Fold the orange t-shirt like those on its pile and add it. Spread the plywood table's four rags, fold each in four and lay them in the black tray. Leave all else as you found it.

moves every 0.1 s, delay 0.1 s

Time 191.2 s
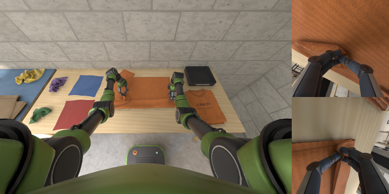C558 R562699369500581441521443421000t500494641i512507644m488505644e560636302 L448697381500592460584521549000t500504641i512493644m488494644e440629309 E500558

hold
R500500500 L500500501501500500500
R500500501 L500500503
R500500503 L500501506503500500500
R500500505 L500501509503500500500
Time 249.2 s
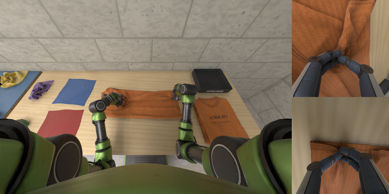C558 R563674358500600505520505402000t500495641i512506644m488507644e558655259 L451670348521591537546457578000t500503640i512494644m488493644e448655234 E500558

R501481503 L501476503498499504500
R501476506 L502469506497499505500
R501474509 L502464510497499506500
R501474512 L502463513496499507500
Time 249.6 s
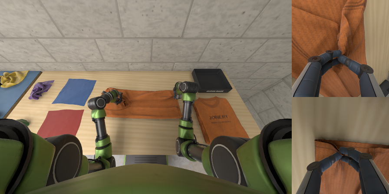C558 R563669359500600506520505402000t500495641i512506644m488507644e558654262 L451663349517592535547461579000t500503640i512494644m488493644e447655238 E500558

R501476513 L502463517496499507500
R501478514499500500500 L502464520495499507500
R501481515 L502466524495499506500
R500483516 L501469526494499506500
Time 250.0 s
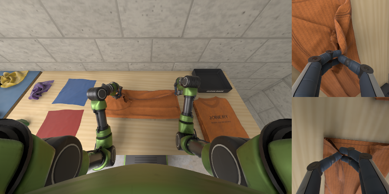C558 R563661363500600505520505402000t500495641i512506644m488507644e559652269 L452652354510595531549469581000t500503640i512494644m488493644e445656251 E500558

R500486517499500500500 L501472529494500505500
R500487518 L501475531495500505500
R500490519 L501479534495500505500
R500492520 L502484536495499505500
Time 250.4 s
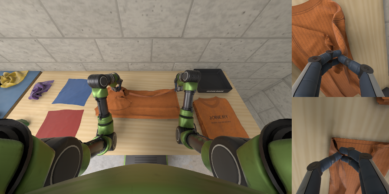C558 R563657369500600504520504402000t500495641i512506644m488507644e559650277 L452643364504597525550477583000t500503640i512494644m488493644e444652270 E500558

R501495522499500500500 L501490538494499504500
R501498523 L501494539493500502500
R501500523498500500500 L500497540493500501500
R500502523 L500498540493500500500
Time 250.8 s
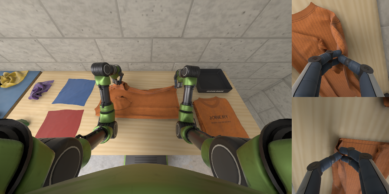C558 R563656376500600503520503402000t500495641i512506644m488507644e560647283 L452640376500598518550485585000t500503640i512494644m488493644e445647285 E500558

R500503523 L500498540494500500500
R500503523499500500500 L500499540494500500500
R500504522 L500500539494500500500
R500505522499500500500 L500502539495500500500
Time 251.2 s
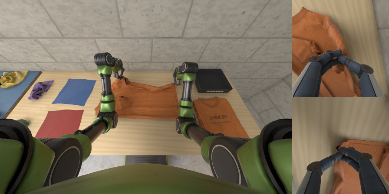C558 R564657383500600501520501402000t500495641i512506644m488507644e560644289 L452640388500600510550491586000t500503640i512494644m488493644e445640297 E500558

R501508521 L500506538496500500500
R501511519 L500512536497500500500
R501513517 L500518533497500500500
R500515516 L500522531497500500500
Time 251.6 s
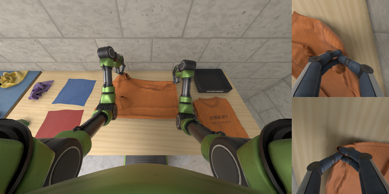C558 R564660390500600500520500402000t500495641i512506644m488507644e560641294 L452643400500600505551496586000t500503640i512494644m488493644e445632307 E500558

R500516515 L500525529
R500516514 L499526527498500500500
R500514511 L499524522
R500511508 L500519517499500500500
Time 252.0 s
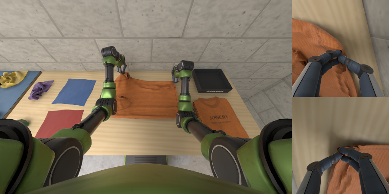C558 R564666395500600500520500402000t500495641i512506644m488507644e561639297 L452652410500600501551499586000t500503640i512494644m488493644e445626313 E500558

R500507504 L500512510
hold
hold
hold
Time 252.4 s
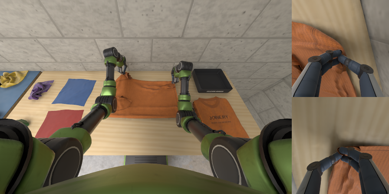C558 R564667396500600500520500402000t500495641i512506644m488507644e561639297 L452655413500600500551500586000t500503640i512494644m488493644e445624314 E500558

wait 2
L498499499t500489494i500511495m500511495
L496499500500501500500t500495498i500507498m500507498
L493500500500502500500t500498500i500504499m500504499
L491500500500503500500t500500501i500502500m500502500
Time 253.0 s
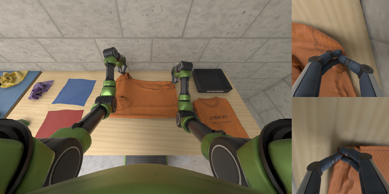C558 R564668397500600500520500402000t500495641i512506644m488507644e561639297 L452655413500600500551500586000t500504641i512494644m488493644e444624315 E500558

L489501500500503500500t500501502i500501500m500501500
L489500500500503500500t500502502i500500501m500500501
L489501500500504500500t500503502
L488501500500504500500
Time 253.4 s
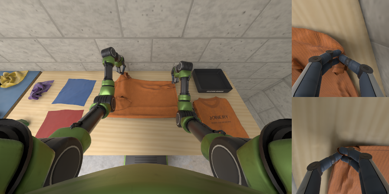C558 R564668397500600500520500402000t500495641i512506644m488507644e561639297 L449656414500600500554500584000t500505643i512493646m488492646e443624315 E500558

L488501500500504500500t500501501
L488501501500503500500
L489501501500503500500
L489501500500503500500
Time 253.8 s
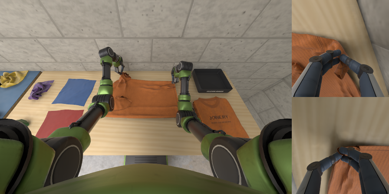C558 R564668397500600500520500402000t500495641i512506644m488507644e561639297 L445656414500600500557500582000t500507644i512493646m488492646e441623316 E500558

L488501500500504500500
L488500500500504500500
L488500500500504500500t500500502i500502501m500501501
L489501500500503500500t500498502i500503501m500503501
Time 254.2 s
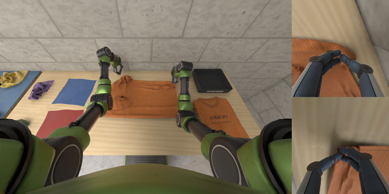C558 R564668397500600500520500402000t500495641i512506644m488507644e561639297 L441657415500600500561500579000t500507644i512494646m488493646e438621317 E500558

L489501500500503500500t500498501
L489501500500503500500t500498499i500502499m500502499
L490500500500503500500t500498499i500502499m500502499
L493500500t500498499i500502499
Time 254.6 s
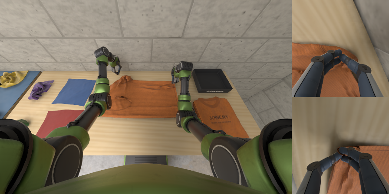C558 R564668397500600500520500402000t500495641i512506644m488507644e561639297 L438657415500600500563500578000t500506645i512495647m488495646e437621317 E500558

Lt500497499m500502500
hold
L500499499
Lt500498499
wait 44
L502499497501501500500m500501499
L505500496502502500500t500501500i500499500m500499500
